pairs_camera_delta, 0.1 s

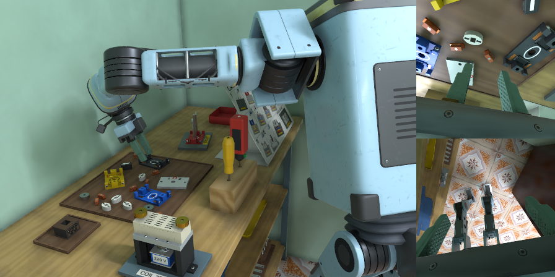R 508 -231 1167, 4 92 40, 98 -11 15, 110. L -198 49 1151, 43 86 28, 21 -40 89, 39. Base. Camera 572, -4 -92 -39

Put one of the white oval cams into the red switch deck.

R: position x=+0 y=+0 z=+0 | L: position x=-13 y=+28 z=-14 rotation rx=-0.3 ry=+0.6 rz=-0.2 | base forward=+0 left=+0 turn_left=+0.0
